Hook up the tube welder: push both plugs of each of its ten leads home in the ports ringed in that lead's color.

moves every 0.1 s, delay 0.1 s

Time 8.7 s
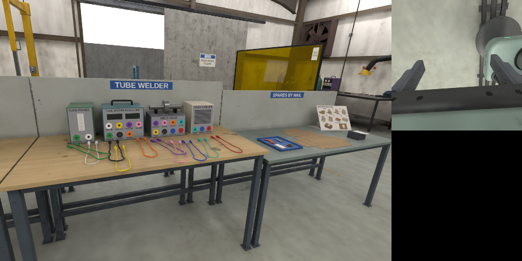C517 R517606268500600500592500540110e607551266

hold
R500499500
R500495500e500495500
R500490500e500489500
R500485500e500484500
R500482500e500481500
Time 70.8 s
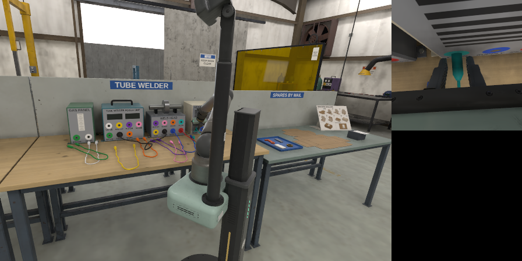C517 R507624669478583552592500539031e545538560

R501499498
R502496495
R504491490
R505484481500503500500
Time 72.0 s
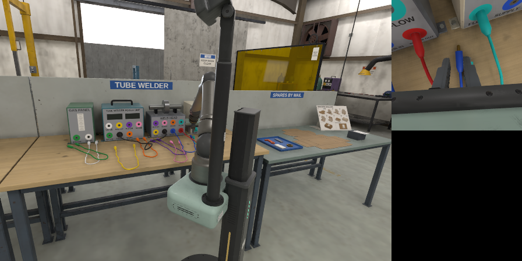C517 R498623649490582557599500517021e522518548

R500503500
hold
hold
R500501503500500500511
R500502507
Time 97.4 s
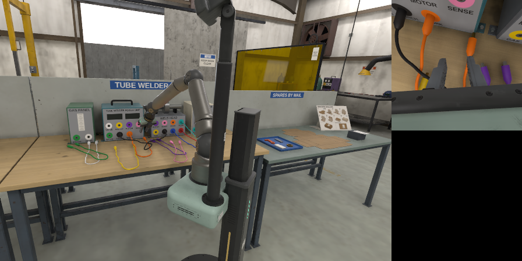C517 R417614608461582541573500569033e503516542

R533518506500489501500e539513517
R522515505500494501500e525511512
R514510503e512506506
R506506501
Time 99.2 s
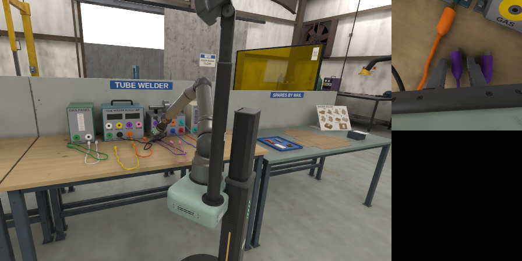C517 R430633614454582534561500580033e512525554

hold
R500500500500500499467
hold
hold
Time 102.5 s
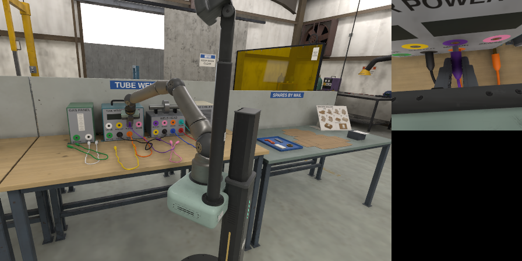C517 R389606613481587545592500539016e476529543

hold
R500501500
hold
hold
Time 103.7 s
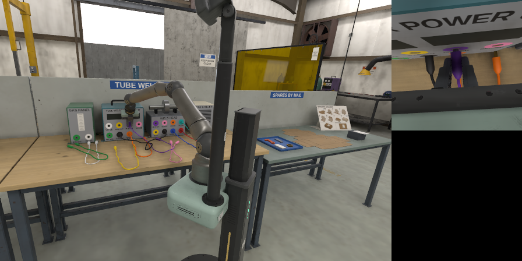C517 R388606616482588544592500539016e474532545

R498500507
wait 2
R498500509
R497500512503500502500
R497500513503501502500
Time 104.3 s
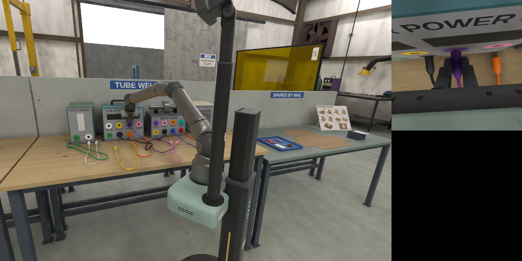C517 R388606616482588544592500539016e474533545

R497500513503501502500
hold
hold
R498500507502500501500
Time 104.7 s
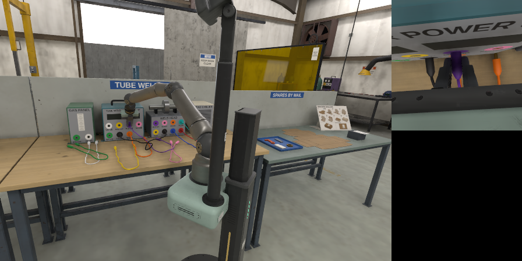C517 R388606617481588544592500539016e474533546

R500500501500500500515
R500500500
hold
hold
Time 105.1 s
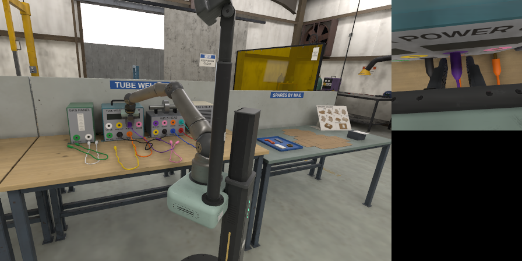C517 R388606617482588543592500539031e474533546

R500499499
R502496496
R504491492
R507487483
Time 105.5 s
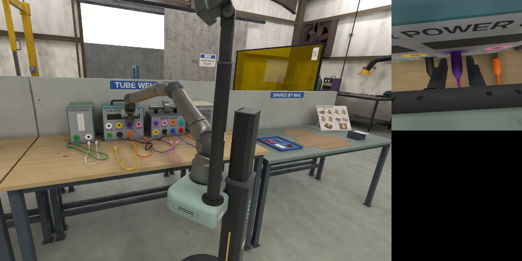C517 R388606616482588544592500539031e474532545

R511486474501501500503e514475485
R517490465503502501500e517468477
R521496459503502501500e517466470
R521505456503502501500e512470468
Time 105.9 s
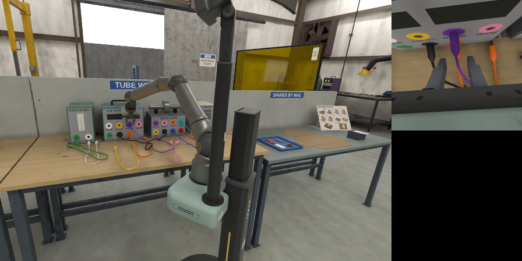C517 R395601603481586547593500537034e482517534

R520514458503502501500e507476470
R519524463503502501500e501484476
R516531469503503501500
R510534480502502500500
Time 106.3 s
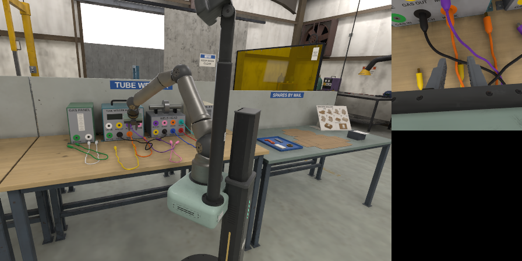C517 R404608586481583552594500534034e483509523

R505533490502501500500
R503526497501501500500
R500516499
R500507500
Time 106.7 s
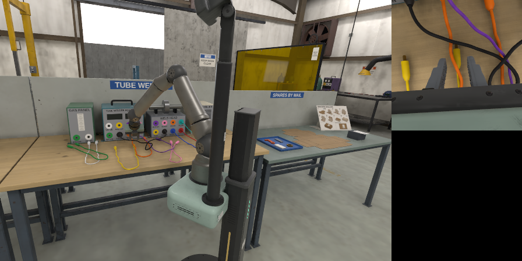C517 R406621582482582554595500532034e477512522

R500502500
hold
hold
R496501496500500500466
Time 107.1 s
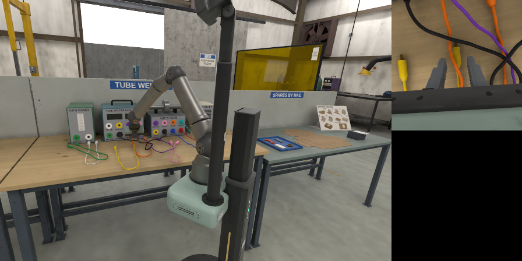C517 R406622581482582554595500532034e477512522

R491501492
R486502487500501500500
R485503486
R489506493
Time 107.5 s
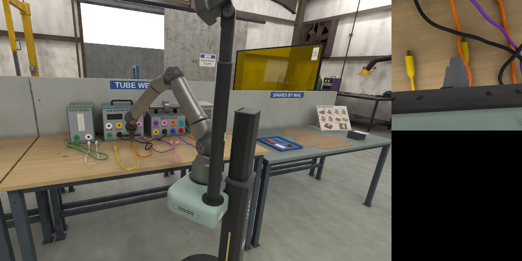C517 R401622577482582554595500532000e475513521

R495509503
R497511508
R498511509e496508509
R505507513e502505509
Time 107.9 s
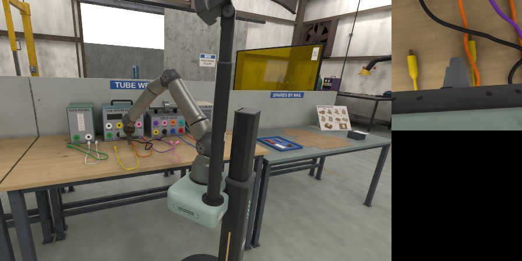C517 R399627578482582554595500532000e471516522

R512503517e506501508
R513501516
R511501513500500500532
R507500508
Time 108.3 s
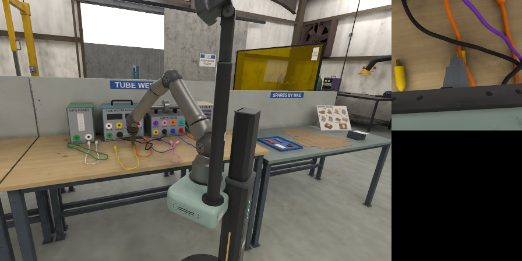C517 R403628585482582554595500532003e472517526

hold
hold
R499501499
R500504500
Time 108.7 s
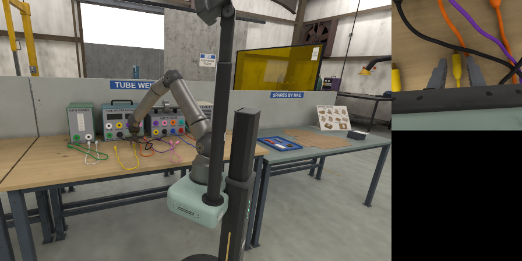C517 R404628586482582554595500532032e473517527

R500507500
R500510500
R500511500
R501508500
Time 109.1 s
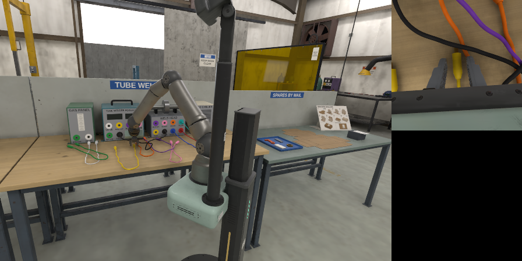C517 R404631586482582554595500532032e472518527

R501505500
hold
R501504500499500500468
hold
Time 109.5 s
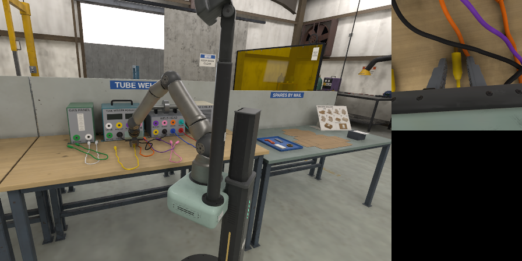C517 R404632586482582555595499532032e471519527

R500503500
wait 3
R498501498
R495500494
R491499489
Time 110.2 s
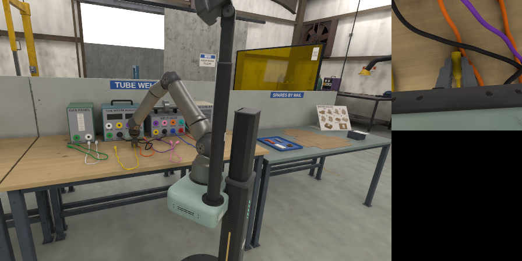C517 R404633586482582554595500532014e470519527

R489499486
R489499487
R491497489
R495490494
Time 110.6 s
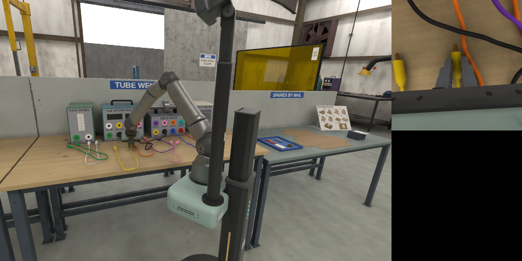C517 R399632580482582554595500532014e468519524

R499480498
R501468501
R504460504e523483496
R514461513500499500500e528483498
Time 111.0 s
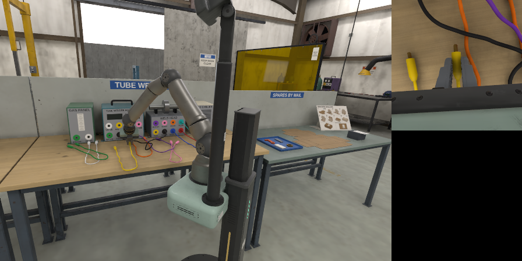C517 R399624579482582554595500532014e472515523

R524467523500498500500e530484500
R531478531500498500500e528488504
R535489536500498500500e525493507
R536497538500498500500e522497510
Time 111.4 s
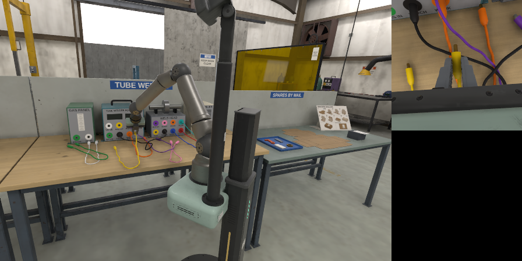C517 R408609588481582554594500534014e485509523

R536500538501498501500e521499513
R536504539501498501500
R535508539500498500500
R532513539500498500500
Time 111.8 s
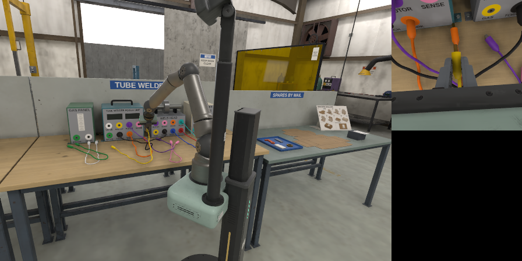C517 R424609605478582554593500537014e494508529

R529518538500498500500
R520524535
R509527531
R500520526
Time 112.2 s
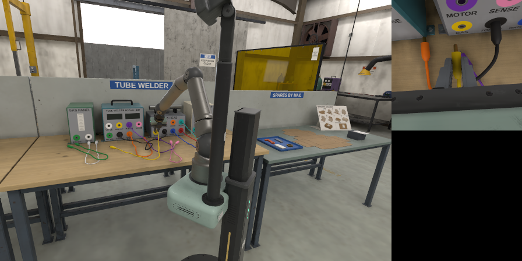C517 R436617622477582553592500539014e499514539

R495510519501500500500
R496503512
R497500506
R499500502
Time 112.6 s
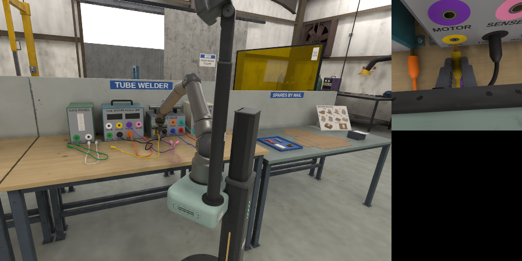C517 R435623631477581553592500539014e497521546

hold
hold
R500499500
hold
R499500501
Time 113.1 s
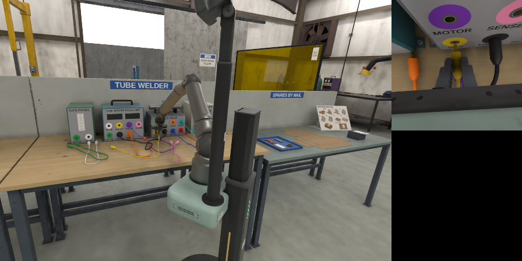C517 R434623632477581553592500539014e497521547

R498500503
R497501505
R498502507
R497501508e503507507
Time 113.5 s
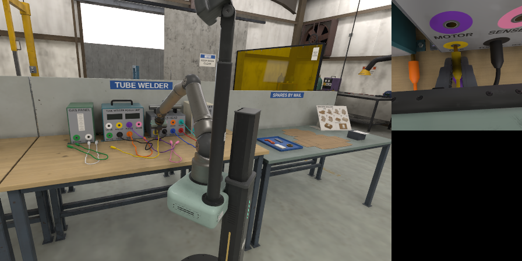C517 R434623633477581553592500539014e497522548

R497500509501500500500e503506507
R497500508e500504504
Re499502501
hold
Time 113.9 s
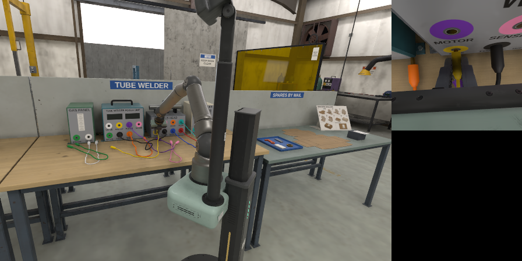C517 R433623635478582553592500539014e498524550

hold
R497500508
R496500511502500501500
R495500513503499502500
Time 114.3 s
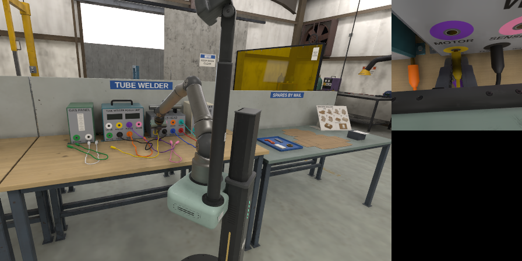C517 R433623635478582553592499539014e498525550

R495500515
R496500512
hold
hold
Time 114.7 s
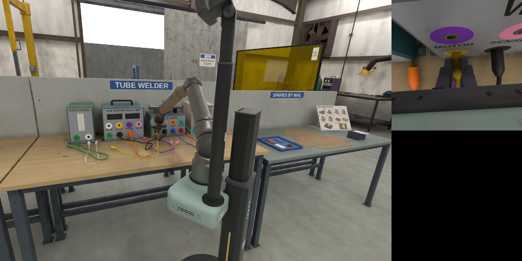C517 R432623636477582553592500540014e498526551

R498500506501500501500
R499500502500500500515
R500500501
R500501499
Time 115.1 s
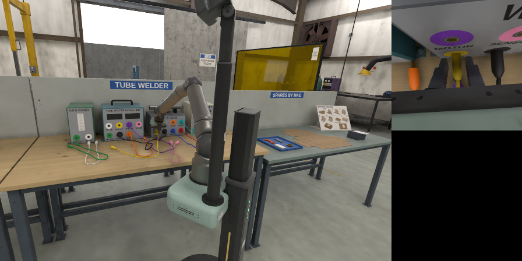C517 R432623636477582552592500540029e499525551

hold
hold
R501495498
R503490496
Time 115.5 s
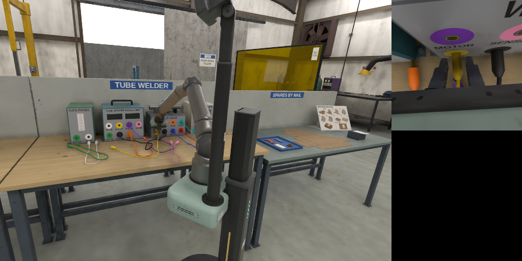C517 R432623636477582553592500540029e498525551

R508486492499497500500
R512486488499493499500
R513489486498488499500
R511493487498483498500
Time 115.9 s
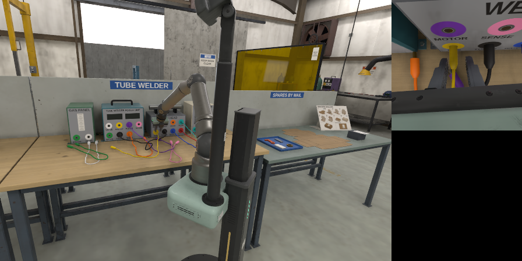C517 R436617632474582550589499547029e504521548

R513497489498481498500
R513499487497481498471
R514500488497481498500
R514502489497481499500
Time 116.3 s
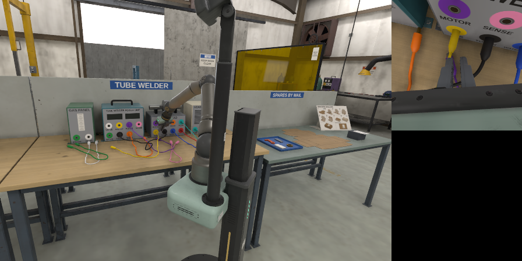C517 R442616626464585539572499569000e520521551

R512503492498484499500
R510503495499487499500
R505502497
R502501499499498500500e507506503
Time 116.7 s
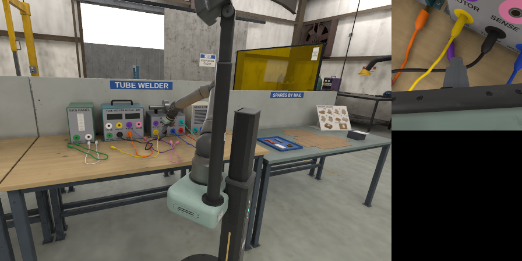C517 R447617623458587528555500584000e535528555

hold
hold
R499502501
R498505501
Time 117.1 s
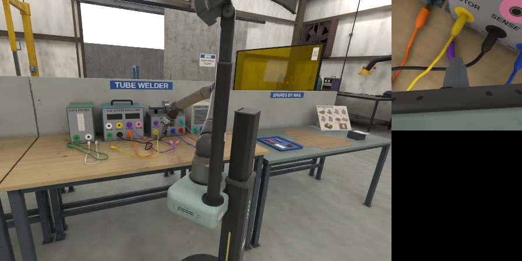C517 R447617623458587527554500584000e536529556

R495511503
R491517506
R489521507500499500500
R489521507
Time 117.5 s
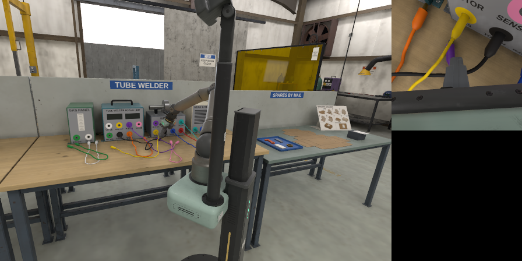C517 R444623625458587527554500584000e534532558

R489513502
R490505498
R492500497
R493500497500500500529
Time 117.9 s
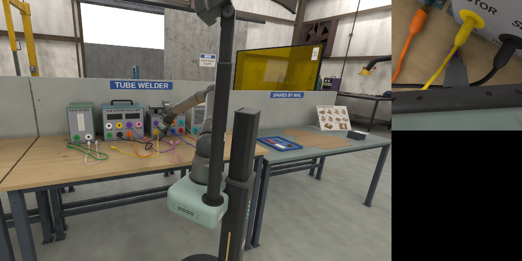C517 R440628625458587527554500584000e529535561

hold
R498500498500500500500
R498500498
R498501498
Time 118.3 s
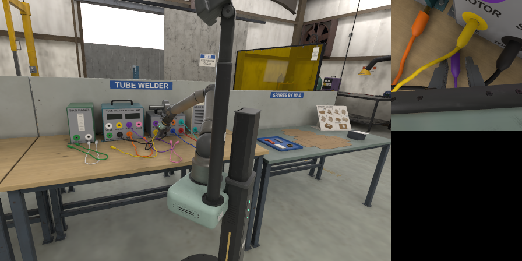C517 R439628625458587527554500584029e527535561

R499504498
R499507499
R498511499
R498512499
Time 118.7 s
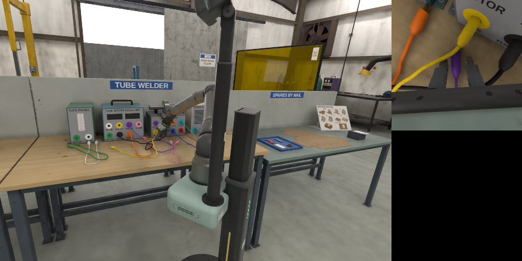C517 R438630625458587527554500584029e527535562

R499509499
R500505500
hold
hold
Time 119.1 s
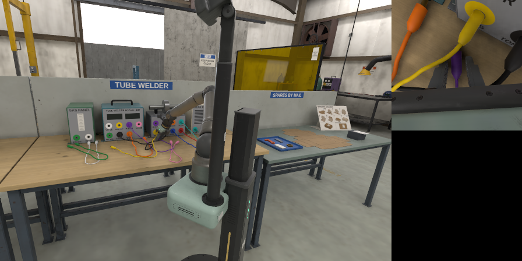C517 R438633625458587527554500584029e526537563

R500500500500500500471
hold
hold
hold
hold
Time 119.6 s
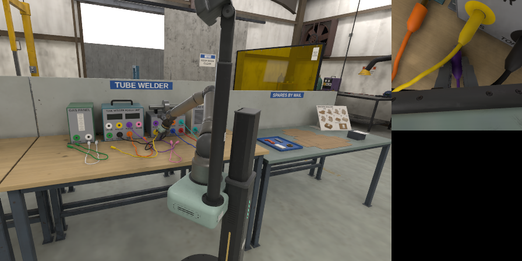C517 R438633624458587527554500584016e526537563

hold
R502499501500505500500
R505499502500510500500e490487493
R507498501500513499500e486483490
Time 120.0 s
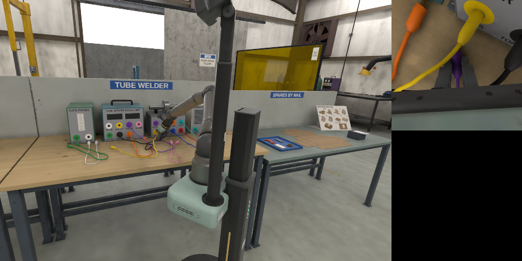C517 R439633625459587529558500581016e524534561

R508499501500515499500
R509499501500515500500
R508497501500514500500
R506491501500509500500
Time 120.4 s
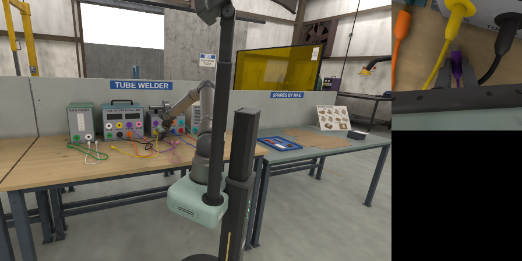C517 R442632626466587537574500567016e516526555

R502483499500505500500
R502474500500507500500
R499467501500511499500
R496465502500514499500
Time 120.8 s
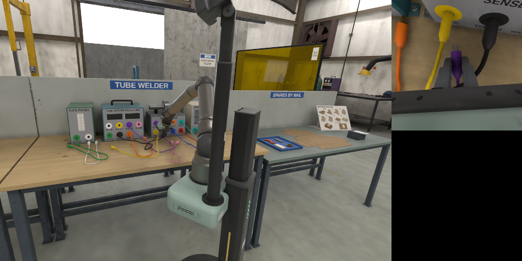C517 R443625626470587540580500559016e515522552

R493464502500514500500
R488466504500511500500e490493491
R484472507499507500500
R484485511499504500500
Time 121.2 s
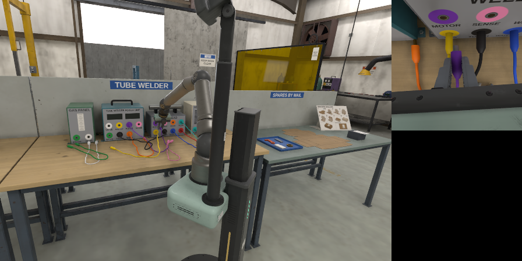C517 R440610627479587545590500543016e509516545

R487495512
R492499510
R497500506
hold
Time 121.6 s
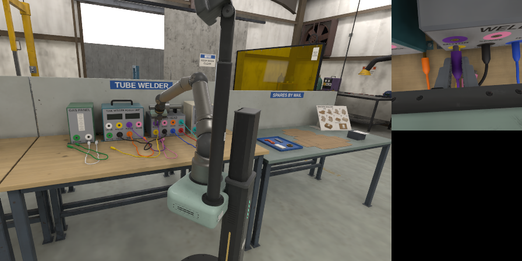C517 R434606632480587545592500539016e506519548

R500500501
hold
hold
R500501501
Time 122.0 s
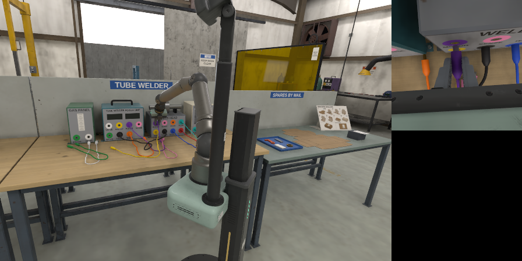C517 R434606632480587545592500539016e506520548

R499502502
R498502504
R497502506
R497501508501500500500
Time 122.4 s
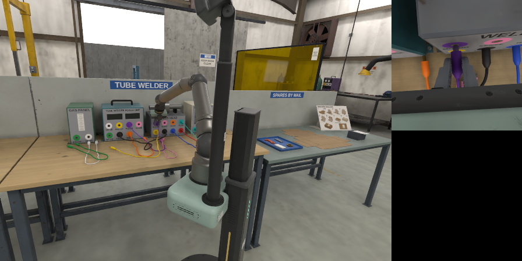C517 R433607633480587545592500540016e505520549

R497501510
R498501508
hold
R499501507502500501500
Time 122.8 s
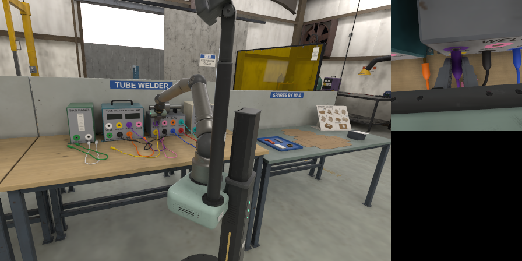C517 R433606634481587545592500540016e505522550

hold
hold
R498501509
R497501511
